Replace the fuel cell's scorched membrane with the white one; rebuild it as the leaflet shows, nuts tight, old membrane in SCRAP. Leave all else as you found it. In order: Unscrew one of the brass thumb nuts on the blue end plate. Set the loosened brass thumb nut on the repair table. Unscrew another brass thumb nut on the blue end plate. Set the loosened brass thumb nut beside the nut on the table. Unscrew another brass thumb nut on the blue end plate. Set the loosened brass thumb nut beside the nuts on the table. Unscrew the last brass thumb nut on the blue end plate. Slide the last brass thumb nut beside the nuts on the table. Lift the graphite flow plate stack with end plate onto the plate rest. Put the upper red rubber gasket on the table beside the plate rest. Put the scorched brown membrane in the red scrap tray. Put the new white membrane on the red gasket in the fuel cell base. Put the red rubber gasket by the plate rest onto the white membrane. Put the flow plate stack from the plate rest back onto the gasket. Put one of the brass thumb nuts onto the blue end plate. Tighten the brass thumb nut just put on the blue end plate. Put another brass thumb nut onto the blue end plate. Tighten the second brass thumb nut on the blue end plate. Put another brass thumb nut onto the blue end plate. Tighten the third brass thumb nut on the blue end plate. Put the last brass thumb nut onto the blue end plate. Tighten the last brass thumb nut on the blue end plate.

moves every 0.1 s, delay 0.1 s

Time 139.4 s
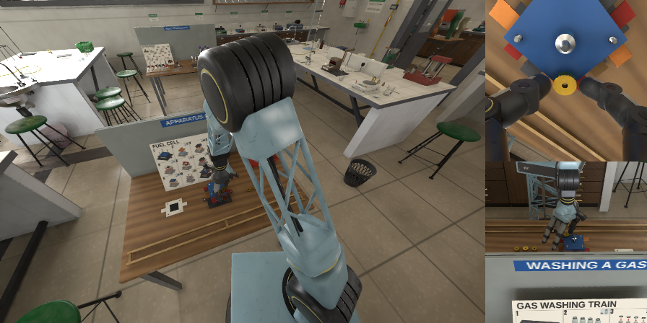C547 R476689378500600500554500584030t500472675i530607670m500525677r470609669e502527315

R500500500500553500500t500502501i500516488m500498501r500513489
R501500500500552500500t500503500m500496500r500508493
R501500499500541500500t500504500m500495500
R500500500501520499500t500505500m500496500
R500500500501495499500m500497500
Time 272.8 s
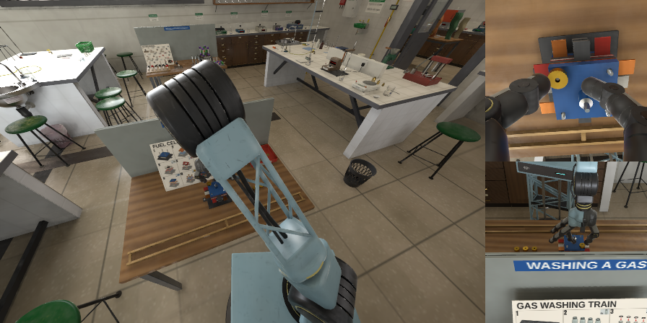C547 R457684390500600501597500524033t500471676i530623658m500527678r470625657e484535310

R543493516500477500500
R547499513500477499500
R547504509500477499500
R547509505500477500500
R546514501500477500500
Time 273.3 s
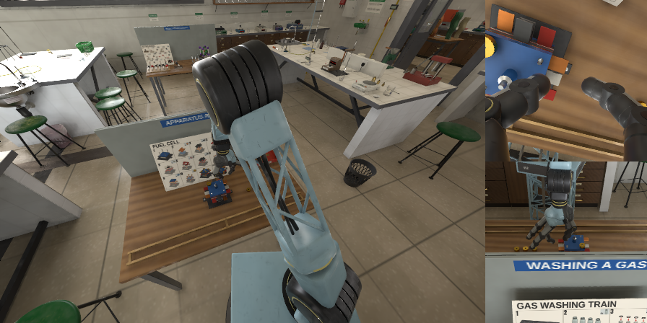C547 R481683397500600500577500563033t500471676i530624657m500527678r470625657e499530318

R545518497500477500500
R543521495500477500500
R541525493500477500500
R536526492500477499500
R529524491500478499500
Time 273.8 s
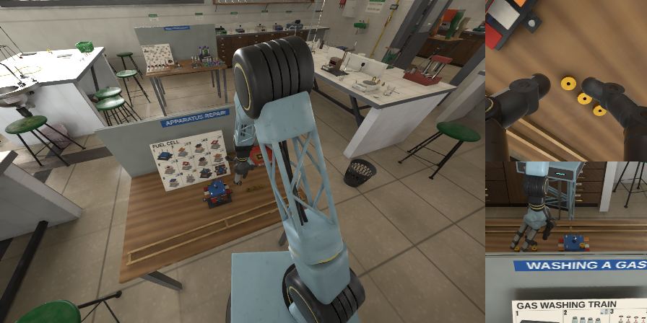C547 R503694394500600500543500590033t500471676i530624657m500527678r470625657e514529328

R520521492500478500500
R512517495500477500500
R506511498500482500500
R502504500500492500500
hold
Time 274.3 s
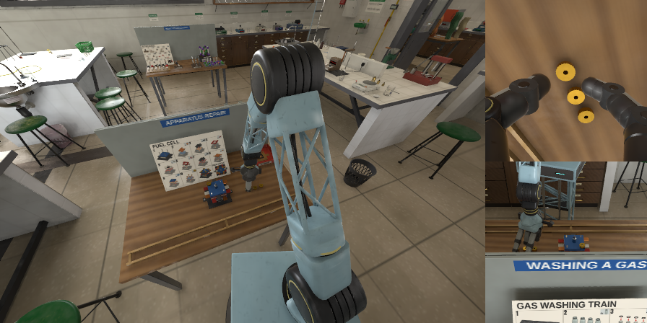C547 R511703392500600500507500600033t500471676i530624657m500527678r470625657e522532336

hold
R500500500
R500505500
R500513500
R500518500
R500518500
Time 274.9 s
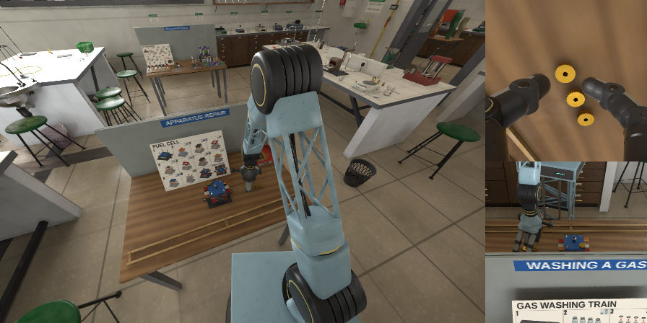C547 R511705392500600500507500600033t500471676i530624657m500527678r470625657e522534338

R500513500
R500508499
R500504499
R500502500
hold
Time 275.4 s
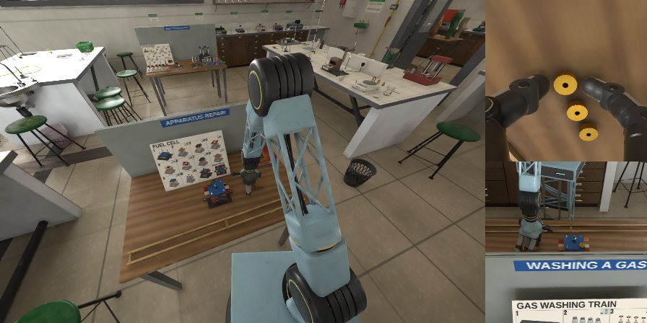C547 R511711392500600500508500600033t500471676i530624657m500527678r470625657e521538342

hold
Rt500501500m500499500
Rt500505500m500495500
Rt500508500m500492500
Rt500504500m500497500
Rt500503499i500498502m500495498r500498502
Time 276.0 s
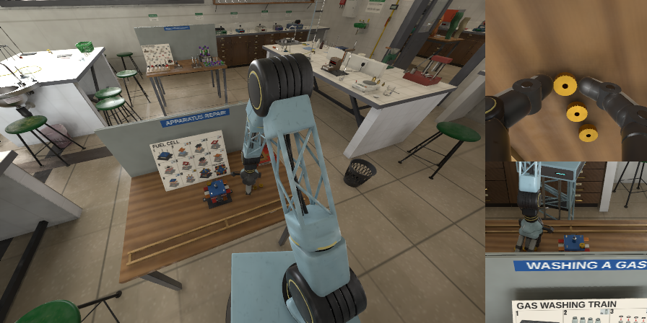C547 R511712392500600500508500600024t500475676i530624657m500523678r470625657e521538343

Rt500505498i500494505m500491497r500493506
Rt500507498i500493506m500488496
R500498500i500492506m500490497r500492506
R500495500t500507498i500492506r500492506
R500491499t500507498i500492506m500490497r500492506
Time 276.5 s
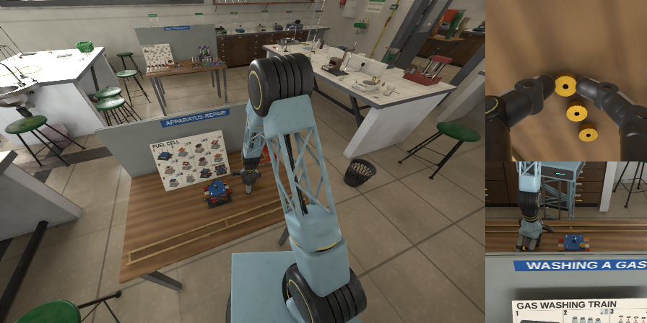C547 R511712392500600500508500600021t500476675i530618662m500520677r470618662e521538342

R499487499501499500500i500492505r500492505
R495481498500494500500i500492505r500492505
R488476495500488500500i500492505r500492505
R478471491500486500500i500492505r500492505
R469469487500486500500i500492505r500492505
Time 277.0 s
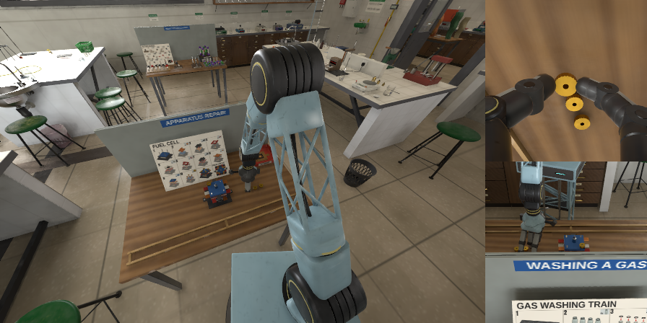C547 R508702390499600501496499600021t500476675i530605671m500521677r470605671e522532336

R464469486500486499500i500492504r500493503
R462472484500485499500
R460475484499485500500
R460478484499486500500i500497501r500497501
R463483486500486500500
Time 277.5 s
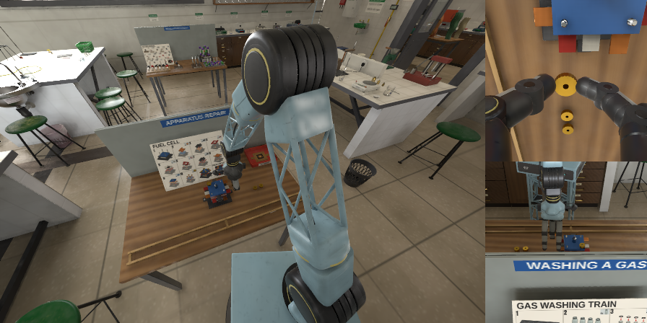C547 R488687382500600501469499595021t500476675i530596676m500521677r470597675e519524322

R468490487500486500500
R478499491499486500500
R488506495499487500500e494504503
R494505498500491501500
R498501499500497501500
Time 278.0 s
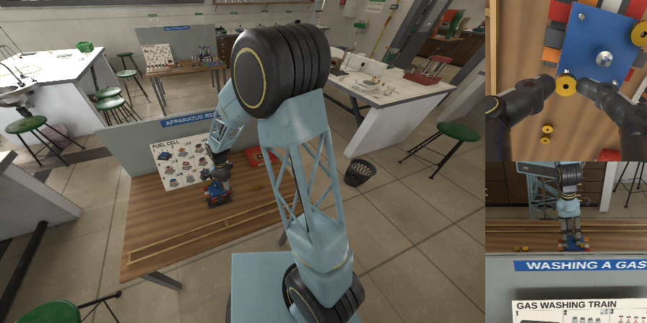C547 R475685377500600500447500585021t500476675i530594676m500521677r470594676e515523318

hold
hold
R500504500
R500507501
R500507501
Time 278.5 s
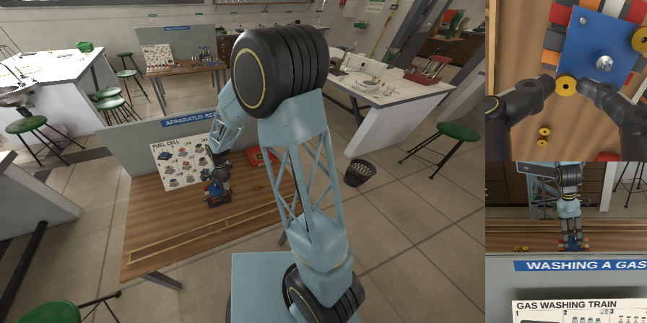C547 R475686377500600500446500584021t500476675i530594676m500521677r470594676e515524319

R500505500
R501503500
R500503500
R500504500
R500504500
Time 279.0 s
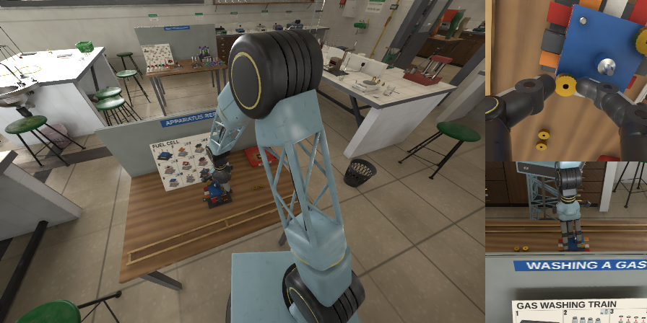C547 R475688378500600500446500584021t500476675i530594676m500521677r470594676e514525321

hold
hold
hold
R500501500500522500500t500510497i500503499m500487496r500502499
R500501500500545500500t500518493i500506498m500475490r500505498
R500501500500554500500t500526488i500504498m500464481r500504498
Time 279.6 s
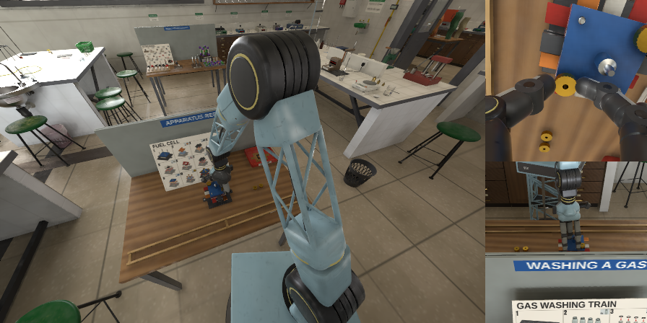C547 R475689377500600500457500590020t500476675i530595676m500520677r470595676e512526321

R501501501500554500500i500500499m500464482r500501500
R501500500500554500500t500525489i500498501m500465483r500498501
R500500500500554500500t500524490i500497501m500466484
R501500500500553500500r500497501
R501500500500552500500t500519493m500472488r500499501
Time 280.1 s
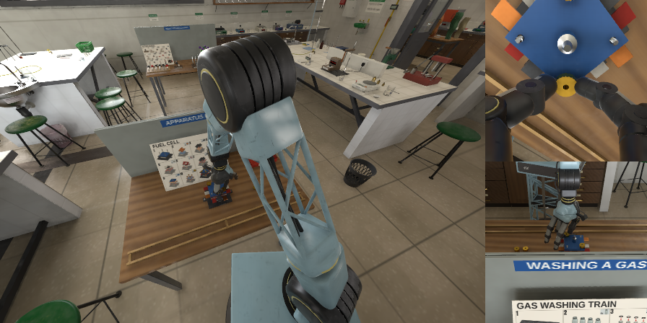C547 R475689378500600500553500585018t500478675i530597675m500519677r470597675e501527314

R501501500500552500500t500507497i500501500m500489496r500501500
R501501500500550500500t500499500i500502499m500499500
R501501500500533500500m500501500
R501501500500511500500
R501500500500484500500t500500499i500501500m500501500
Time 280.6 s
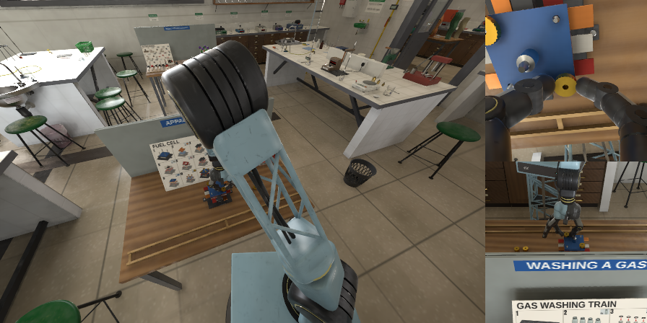C547 R476689378500600500599500514022t500476675i530597675m500521677r470597676e492529308

R500500500500462500500t500498500m500502500
R500500500500450500500
R500500500500446500500t500498500
R500500500500446500500t500499500
R500499501500446500500
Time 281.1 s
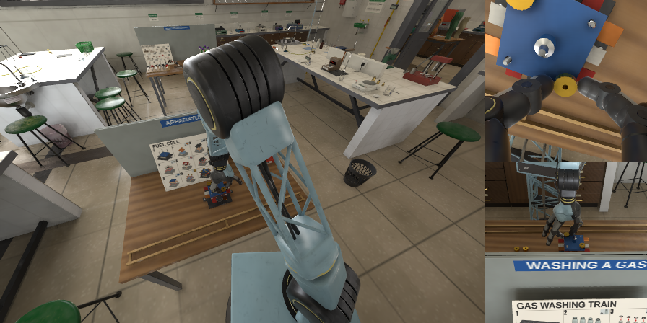C547 R476690378500600500570500571026t500474675i530598675m500523678r470597676e499527313

R500499500500446500500i500510494m500502500r500510494
R500500500500446500500t500499501i500527482m500500501r500528481
R500500500500447500500t500502501m500497501
R500500500500447500500t500503501
R500500500500463500500t500505500m500496500r500506495
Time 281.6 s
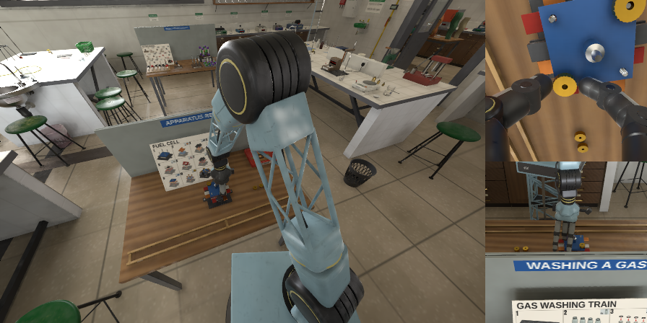C547 R475690378500600500477500597027t500473676i530619662m500523678r470619662e510526320

Rt500505498i500501499m500492497r500501499
R500500500499514500500t500512495i500497503m500481492r500494505
R500500500499538500500t500517493i500492506m500474488r500493506e484500489
R500499500500551500500i500493506r500492506
R500499500500555500500t500518493i500492506m500473488r500492506
